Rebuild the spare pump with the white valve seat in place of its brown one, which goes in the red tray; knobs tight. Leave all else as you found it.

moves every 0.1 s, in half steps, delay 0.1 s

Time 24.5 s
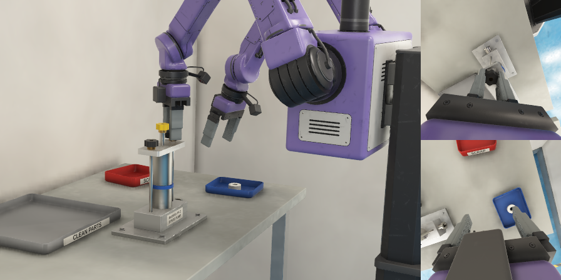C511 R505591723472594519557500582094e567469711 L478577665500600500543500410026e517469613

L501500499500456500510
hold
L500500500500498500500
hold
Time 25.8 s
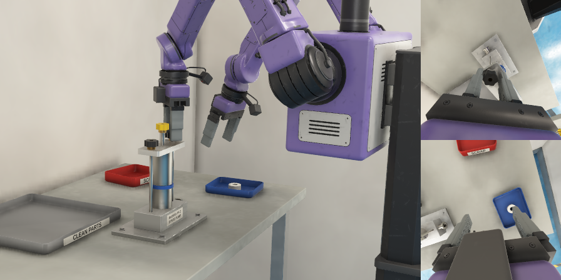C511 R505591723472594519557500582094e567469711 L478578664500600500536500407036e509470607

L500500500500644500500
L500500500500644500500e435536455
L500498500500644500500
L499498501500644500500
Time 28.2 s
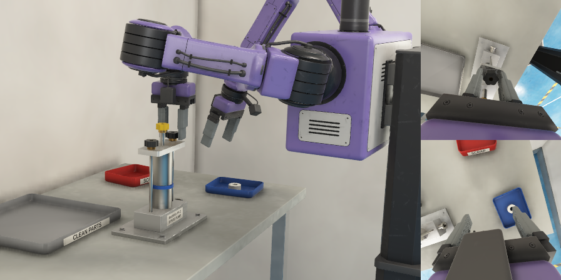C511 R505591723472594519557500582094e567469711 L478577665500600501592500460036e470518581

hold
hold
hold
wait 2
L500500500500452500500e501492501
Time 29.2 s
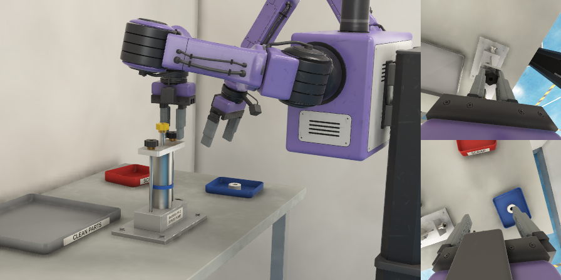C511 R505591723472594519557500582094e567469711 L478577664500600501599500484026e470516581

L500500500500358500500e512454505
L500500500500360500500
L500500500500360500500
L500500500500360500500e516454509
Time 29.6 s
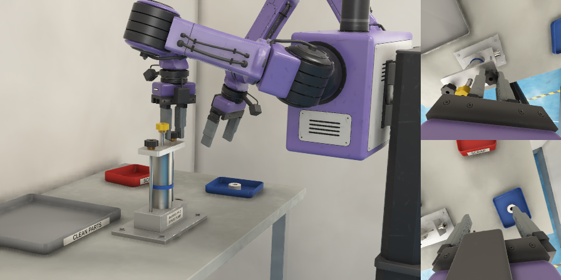C511 R505591723472594519557500582094e567469711 L478577665500600500576500565026e472508582

L500500500500358500500
L500500500500358500500
L500500500500358500500e523452513
L500500500500360500500
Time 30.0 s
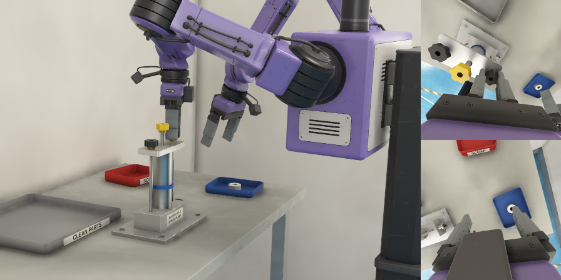C511 R505591723472594519557500582094e567469711 L478577665500600500500500600026e475499584

L500500500500360500500
L501502499500360500500e532450518
L501502499500358500500
L501502499500358500500
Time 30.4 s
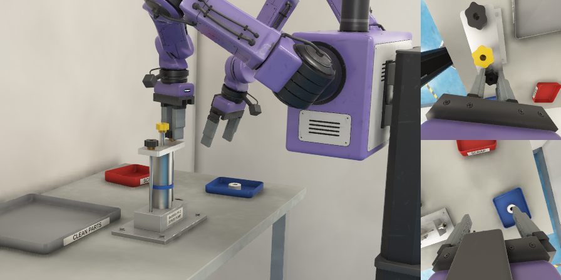C511 R505591723472594519557500582094e567469711 L478577665500600499431500572026e481490588

L501502499500360500500e541452526
L501502499500360500500
L501502499500360500500
L501502499500360500500e554456535
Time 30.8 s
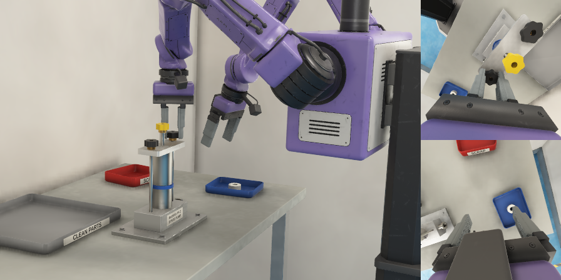C511 R505591723472594519557500582094e567469711 L478577665501600500401501483026e488482592

L501502499500360500500
L501502499500360500500e557464538
L501502499499360501500
L501502499499360501500e560472544
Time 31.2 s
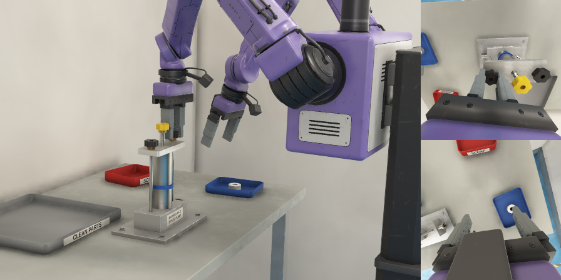C511 R505591723472594519557500582094e567469711 L478577665501600500440501420026e498474599

L501502499499360501500
L501502499499358501500
L501502499499358501500
L501502499499360501500e562492548
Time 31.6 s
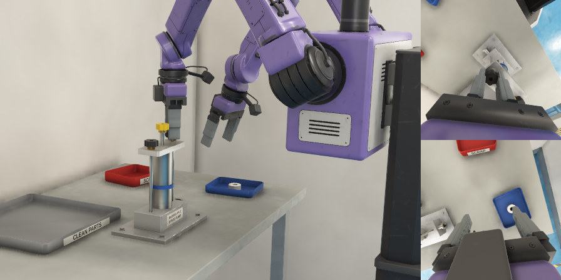C511 R505591723472594519557500582094e567469711 L478577665501600501533500406026e509470607

L501502499499360501500e546496536
L501502499500360500500
L501502499500368500500
L501502499497408500500
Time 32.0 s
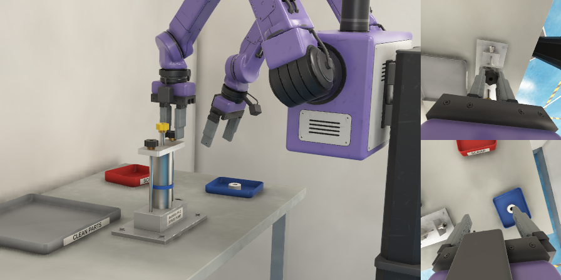C511 R505591723472594519557500582094e567469711 L478577665500600501594500465026e518468614

L501502499497454500510
hold
L500502500500498500500
hold
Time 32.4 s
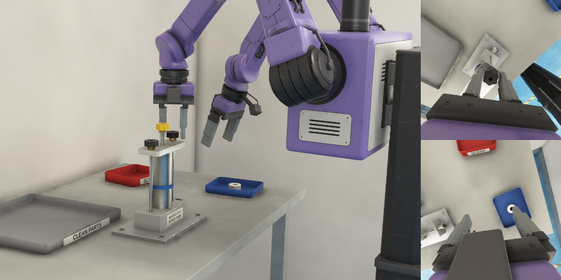C511 R505591723472594519557500582094e567469711 L478577665500600500600500505036e523469618

hold
L501500499
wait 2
L500500500
hold
L500500500500508500500e490500493
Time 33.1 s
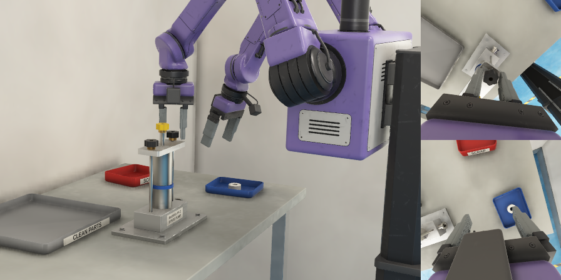C511 R505591723472594519557500582094e567469711 L478577664500600501600500505036e523469618

L500500500500548500500e475498480
L500500500500594500500
L500500500500626500500
L500500500500636500500
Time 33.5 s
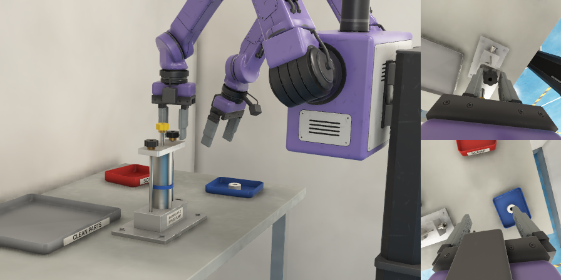C511 R505591723472594519557500582094e567469711 L478577665500600500598500479036e519469615

L500500500500638500500e435508452
L500498500500640500500
L500498500500640500500
L500500500500640500500
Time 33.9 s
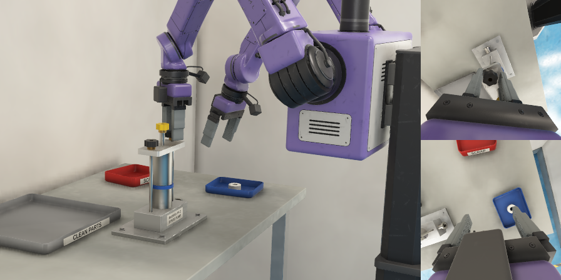C511 R505591723472594519557500582094e567469711 L478577664500600500539500408036e509470607

L500500500500638500500e435528455
L500500500500638500500
L500500500500638500500
L500500500500640500500e441542461
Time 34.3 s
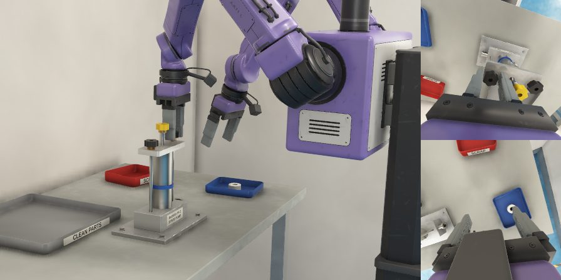C511 R505591723472594519557500582094e567469711 L478577664500600500466500406036e498474599

L500500500500640500500
L500500500500640500500e446550465
L500500500500638500500
L500500500500638500500e456552471
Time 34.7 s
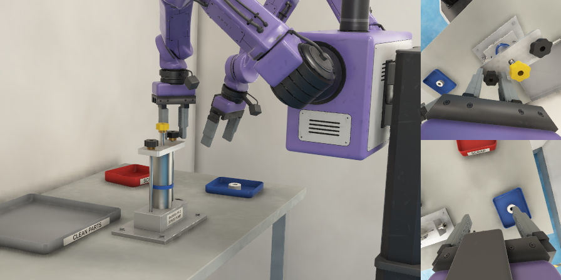C511 R505591723472594519557500582094e567469711 L478577664500600500403500476036e488482592

L500500500500638500500
L500500500500640500500e462554477
L500498500500640500500
L499500499500640500500e468554482
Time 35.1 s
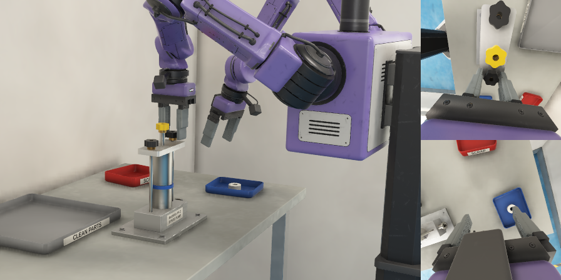C511 R505591723472594519557500582094e567469711 L478577664500600500412500548036e480491587

L499500501501638501500
L500500500501638501500e475552486
L500500500500640500500
L500500500500640500500e480550490
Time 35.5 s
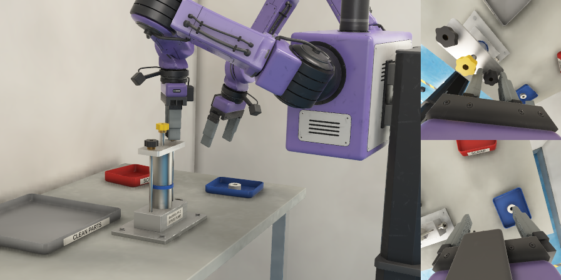C511 R505591723472594519557500582094e567469711 L478577664500600500490500599036e475500584

L500500500500640500500
L500500500500638500500e484548491
L500500500500640500500
L500500500501640501500e488546495
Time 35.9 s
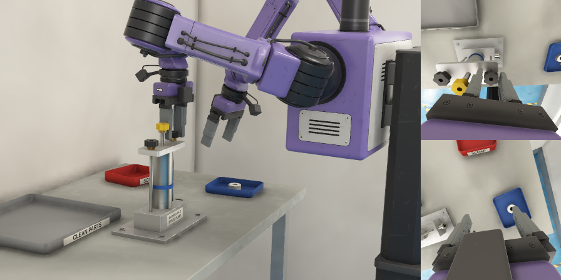C511 R505591723472594519557500582094e567469711 L478577664500600500569500572036e472508582

L500500500501640501500
L500500500500640500500e490548496
L500500500500640500500
L500500500500636500500
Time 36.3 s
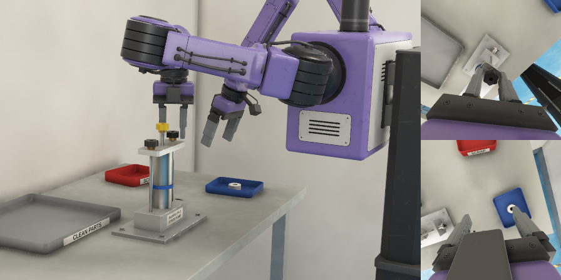C511 R505591723472594519557500582094e567469711 L478577665500600500600500494036e470516581

L500500500500614500500e494548500
Re500502500 L503500500500592500500e495600509
L503500500500576500500e504652520
L500502500500566500500e517668529
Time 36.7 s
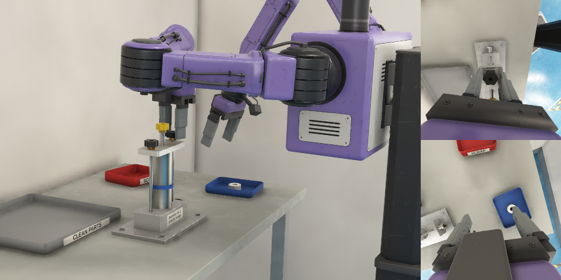C511 R505591723472594519557500582094e567469711 L478577665501600500573500432036e469526581

L496502499501544501500e520618523
L496502499501522501464
hold
hold
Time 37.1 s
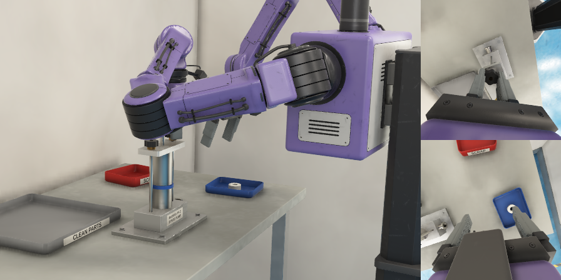C511 R505591723472594519557500582094e567469711 L478577664501600501554500416027e471549585

hold
hold
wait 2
L501500501499450501500e496486499
L501500501500402500500
